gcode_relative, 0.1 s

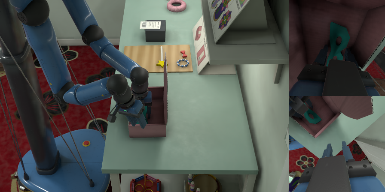R 442 -385 160, 30 8 -95, 83 -51 22, 35. L 445 -193 17, 0 0 -100, -100 -1 0, 56. Base. Camera 511 -1486 1279, -3 75 -66, 100 1 -3

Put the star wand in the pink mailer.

T2 G91 G1 X0.2 Y-0.1 Z7.7
